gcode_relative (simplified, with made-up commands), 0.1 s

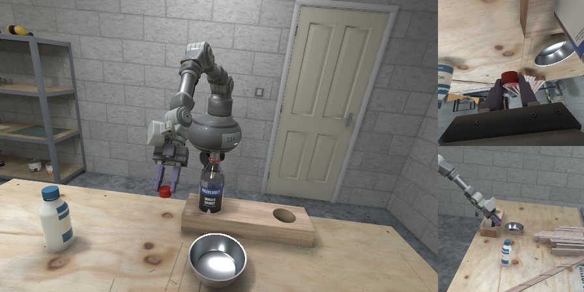R 504 -596 156, 51 -47 -72, 67 74 0, 34. Camera 986 -848 484, -70 63 -34, 65 76 9

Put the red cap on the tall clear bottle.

G91 G1 X2.6 Y12.5 Z18.0 A0.0 B0.0 C0.0 S24.0
